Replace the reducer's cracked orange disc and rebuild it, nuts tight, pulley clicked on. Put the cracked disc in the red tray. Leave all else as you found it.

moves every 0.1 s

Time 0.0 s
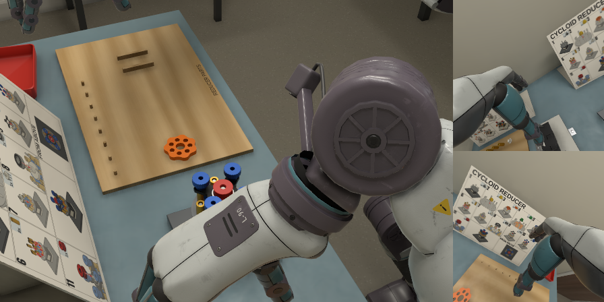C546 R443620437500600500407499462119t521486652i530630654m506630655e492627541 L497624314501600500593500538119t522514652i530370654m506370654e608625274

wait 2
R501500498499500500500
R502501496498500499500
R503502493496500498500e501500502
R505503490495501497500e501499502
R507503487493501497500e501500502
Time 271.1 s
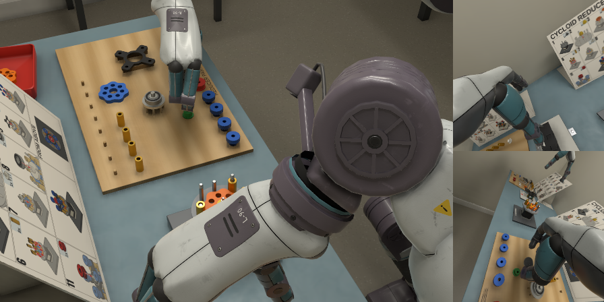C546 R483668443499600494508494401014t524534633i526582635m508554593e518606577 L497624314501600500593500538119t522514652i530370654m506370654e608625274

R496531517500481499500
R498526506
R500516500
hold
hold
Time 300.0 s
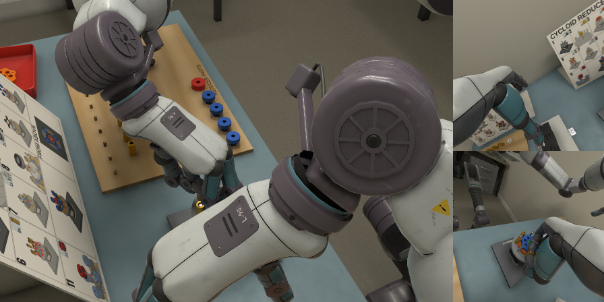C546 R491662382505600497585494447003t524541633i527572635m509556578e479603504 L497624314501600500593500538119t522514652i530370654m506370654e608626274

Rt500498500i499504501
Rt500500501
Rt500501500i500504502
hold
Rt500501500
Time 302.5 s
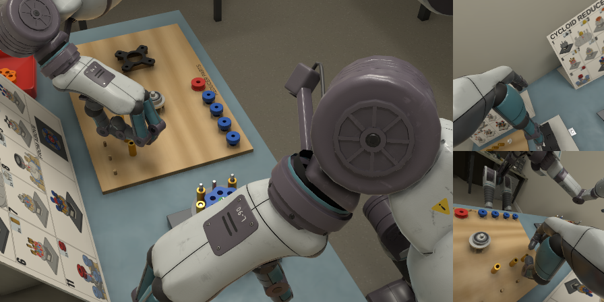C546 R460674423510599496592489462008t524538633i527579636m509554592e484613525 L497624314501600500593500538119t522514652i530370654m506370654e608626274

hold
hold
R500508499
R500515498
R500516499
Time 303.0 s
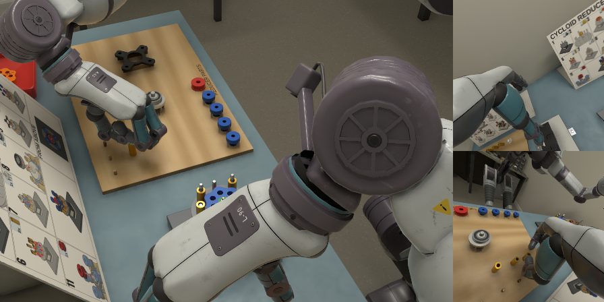C546 R460677423509599496592490462008t524538633i527579636m509554592e484615525 L497624314501600500593500538119t522514652i530370654m506370654e608626274

R500511499
hold
R501501500
hold
Rt500503500i500496500
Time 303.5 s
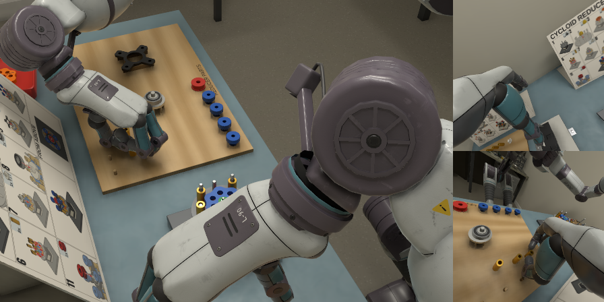C546 R460680422509599496592490462008t524538633i527579636m509554592e484616524 L497624314501600500593500538119t522514652i530370654m506370654e608626274

Rt500505500i500495500
Ri500495500
Rt500503500i501494500
Rt500503500i501494500
Rt500499499i500499499
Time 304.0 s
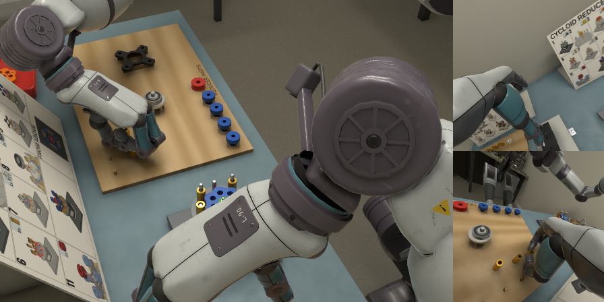C546 R460680422509599496592490462000t524543634i527572637m509554592e484616524 L497624314501600500593500538119t522514652i530370654m506370654e608626274

Rt500502498i500498497m500500498
Rt501504497i501496496m500499496
Ri501496498
Rt501505498i501495498m500500496
Rm500500496
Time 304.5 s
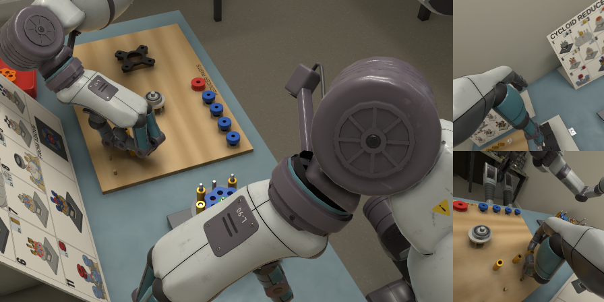C546 R460680422509599496592490462000t525543632i527571635m509554589e484616524 L497624314501600500593499538119t522514652i530370654m506370654e608626274

Rm500500496
Ri500496499m500500496
hold
Rm500500496
R500498500
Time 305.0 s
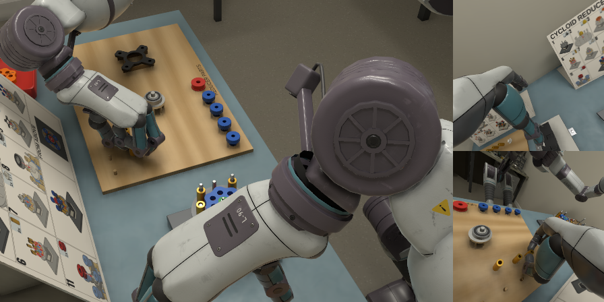C546 R460680422509599496592490462000t525543632i527571635m509554582e484616524 L497624314501600500593500538119t522514652i530370654m506370654e608626274

R499494500
R499487500t500505499i501495498m500501498e500492500
R500480500e500489501
R503472498500501500500e500487501
R506467494500503500500e502486504
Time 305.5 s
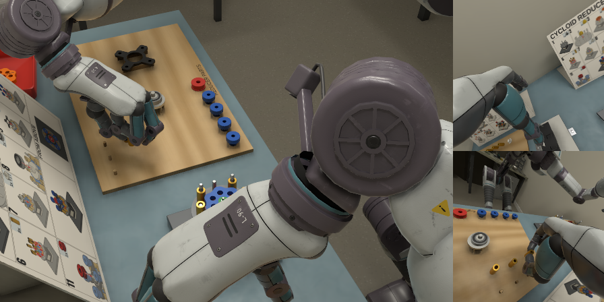C546 R460672422509599496592490461000t524543633i527571636m509555579e484612525 L497624314501600500593499538119t522514652i530370654m506370654e608626274

R514463486500509500500e502485505
R524466476500515500500e503485507
R531469469500519500500e504486509
R534470466499521500500e505484510
R536476465499522499500e505483509
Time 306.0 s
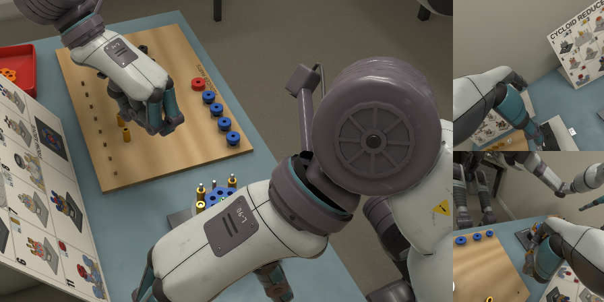C546 R471657411508600495581491442000t524543633i527571636m509555579e485604528 L497624314501600500593499538119t522514652i530370654m506370654e608626274

R537482464499523499500e504484506
R538490463499524500500e503484503
R538496463498524500500e502484500
R533502467498521500500e502483499
R526509475498516500500
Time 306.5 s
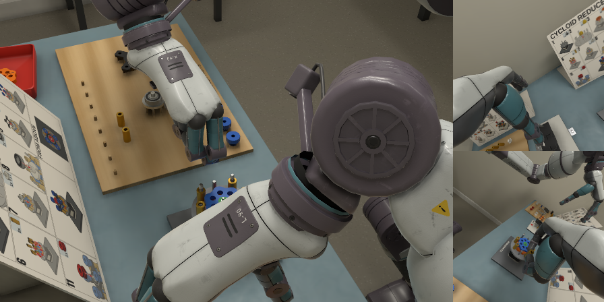C546 R491650391505600492547491412000t524543633i527571636m509555579e486594527 L497624314501600500593499538119t522514652i530370654m506370654e608626274

R516515485498510500500
R507517494
R501513499
hold
hold
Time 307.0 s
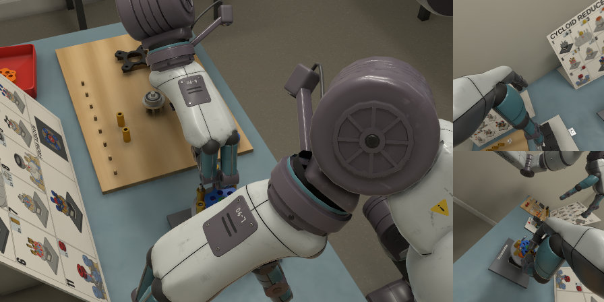C546 R495656387504599490539490409000t524543633i527571636m509555579e486594527 L497624314501600500593499538119t522514652i530370654m506370654e608626274

R501500500
hold
hold
R499503500500501500500
R498505500501501499500t502505498m500501500
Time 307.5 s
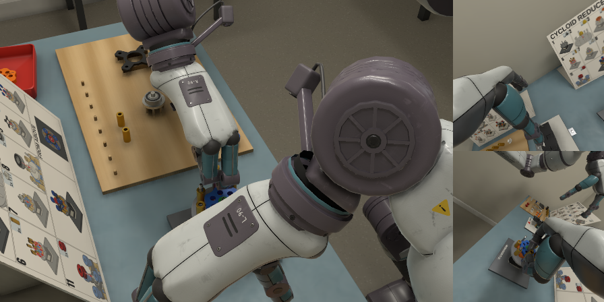C546 R496657387504599490539489409000t524543633i527571636m509555579e486595527 L497624314501600500593500538119t522514652i530370654m506370654e608626274

R499505500502501500500
R499504499503500501500
R500504499504500501500
R500505500503500501500e499493492
R501507500502500501500
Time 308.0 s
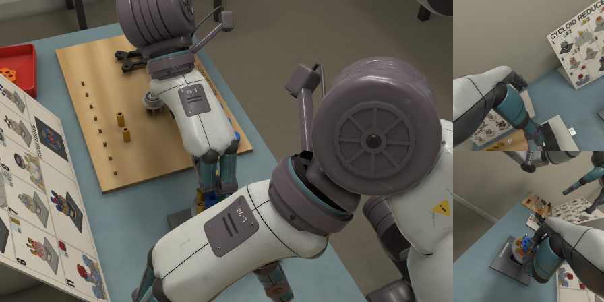C546 R495660387503600495539494408000t525543633i527571636m509556579e485593524 L497624314501600500593499538119t522514652i530370654m506370654e608626274

R501508500t500504498i501496498
Rt500501499i500499499
R500503500t500499500i500501500
hold
Ri500501500
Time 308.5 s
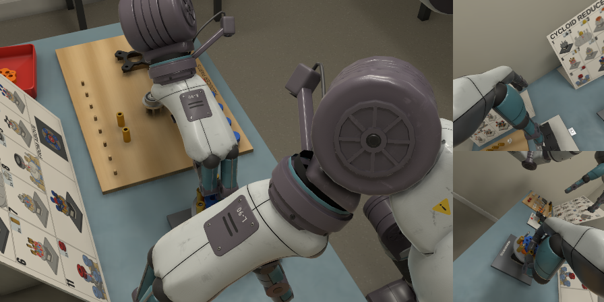C546 R495661387503600495539495408002t525542633i527571635m509556579e485593524 L497624314501600500593500538119t522514652i530370654m506370654e608625274

Rt501499500i500502500
Rt500497500i499504501
Rt500496500i499505501
Ri499505501
Rt501500500i499504501
